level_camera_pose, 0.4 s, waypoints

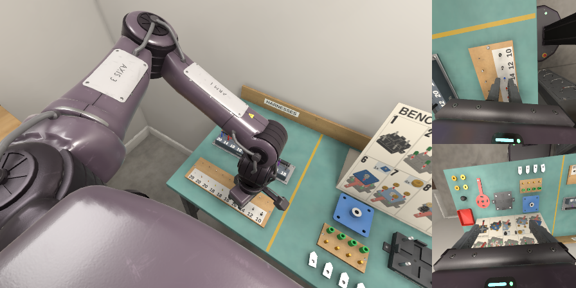R 533 319 75, 0 100 0, -82 0 57, 110. L 87 607 222, 0 100 0, -76 0 -66, 17. Base. Head 35 54. Camera 640, 0 81 58, 100 0 0
R633580269500600500418500557110 L522652305500600500424500434017 B500500500 E500500

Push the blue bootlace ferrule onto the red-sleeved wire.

L522654305500600500424500434017 E499500
